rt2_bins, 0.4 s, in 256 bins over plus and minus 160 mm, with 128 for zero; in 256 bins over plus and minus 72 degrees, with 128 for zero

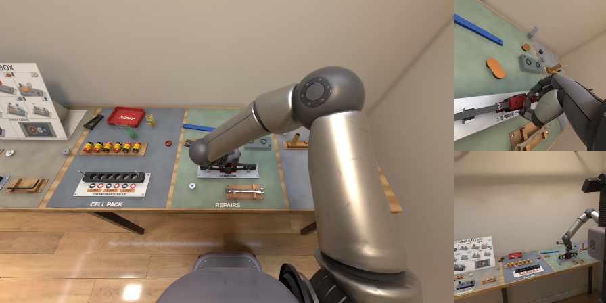R 446 -5 68, 1 0 -100, 63 -77 0, 0, tips 14 29 90, 15 47 92, 6 36 56, -8 34 50. Base. Head 0 56. Camera 121 0 620, 56 0 -83, 0 -100 0

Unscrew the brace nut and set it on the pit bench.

0 129 129 128 128 128 210 253 128 129 128 128 128 128 128 128 127 128 129 127 128 128 128 128 128
